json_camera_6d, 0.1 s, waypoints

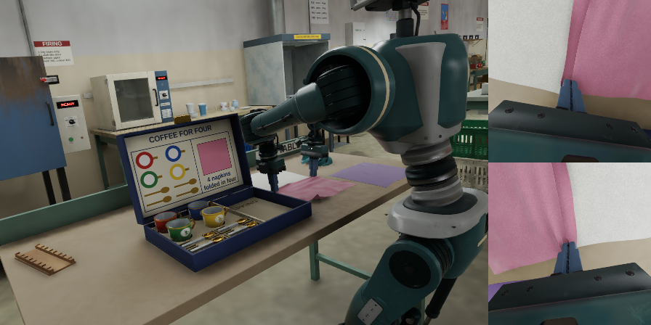R 289 46 1480, -2 99 16, -64 -14 76, 2. L 116 97 1345, 19 93 32, 64 12 -76, 2. Base. Camera 449, -10 -97 -24
{"right": {"position": [0.289, 0.046, 1.480], "rotation": [-0.771, 0.092, -0.631, -0.637, -0.135, 0.759], "gripper": 0.002}, "left": {"position": [0.116, 0.097, 1.345], "rotation": [0.741, -0.351, 0.573, 0.643, 0.123, -0.756], "gripper": 0.002}, "base": [0.000, 0.000, 0.000]}

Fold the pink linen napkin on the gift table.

{"right": {"position": [0.289, 0.051, 1.482], "rotation": [-0.771, 0.101, -0.629, -0.637, -0.129, 0.760], "gripper": 0.000}, "left": {"position": [0.116, 0.102, 1.346], "rotation": [0.741, -0.348, 0.574, 0.643, 0.123, -0.756], "gripper": 0.000}, "base": [0.000, 0.000, 0.000]}
